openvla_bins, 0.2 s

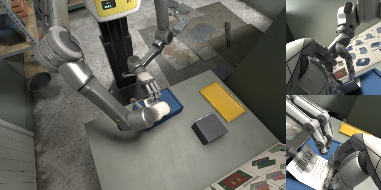R 77 79 739, -4 26 96, 89 -44 15, 26, tips 15 29 134, 25 72 136, 7 71 135, -11 72 131. L 45 18 739, 35 92 15, -33 -3 94, 57, tips 13 -14 134, 25 -87 135, 6 -87 135, -11 -87 131. Base. Camera 766, -3 -51 -86

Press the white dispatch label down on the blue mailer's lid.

128 129 128 128 128 128 64 128 128 128 128 128 128 128 128 128 128 128 128 126 125 130 128 128 128 139 128 128 128 128 128 128 128 128 128 128 128 128 128 128 128
